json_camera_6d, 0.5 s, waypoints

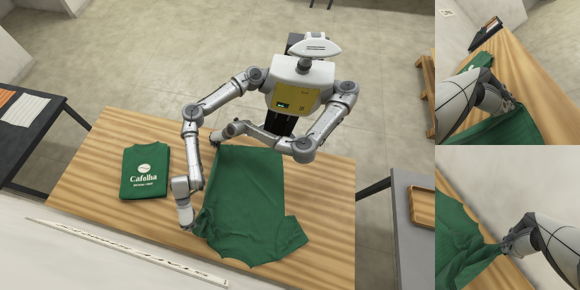R -115 368 1011, 8 57 82, 9 81 -58, 0, tips 18 48 134, 25 55 136, 7 54 137, -11 52 131. L 1 -15 1312, 7 45 89, 99 10 -12, 0, tips 17 -42 135, 26 -54 136, 7 -54 136, -11 -52 131. Base. Camera 1220, -6 -45 -89
{"right": {"position": [-0.115, 0.368, 1.011], "rotation": [0.992, -0.124, -0.012, 0.094, 0.810, -0.578], "gripper": 0.000, "thumb": [0.018, 0.048, 0.134], "index": [0.025, 0.055, 0.136], "middle": [0.007, 0.054, 0.137], "ring": [-0.011, 0.052, 0.131]}, "left": {"position": [0.001, -0.015, 1.312], "rotation": [0.144, -0.886, 0.440, 0.987, 0.099, -0.123], "gripper": 0.000, "thumb": [0.017, -0.042, 0.135], "index": [0.026, -0.054, 0.136], "middle": [0.007, -0.054, 0.136], "ring": [-0.011, -0.052, 0.131]}, "base": [0.000, 0.000, 0.000]}

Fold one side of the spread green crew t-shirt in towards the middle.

{"right": {"position": [-0.118, 0.369, 1.015], "rotation": [0.995, -0.102, -0.018, 0.072, 0.809, -0.584], "gripper": 0.000, "thumb": [0.024, 0.089, 0.110], "index": [0.019, 0.031, 0.123], "middle": [0.005, 0.038, 0.128], "ring": [-0.011, 0.052, 0.131]}, "left": {"position": [-0.035, -0.023, 1.322], "rotation": [0.139, -0.885, 0.444, 0.989, 0.098, -0.114], "gripper": 0.000, "thumb": [0.023, -0.085, 0.110], "index": [0.017, -0.028, 0.123], "middle": [0.006, -0.042, 0.129], "ring": [-0.011, -0.052, 0.131]}, "base": [0.000, 0.000, 0.000]}
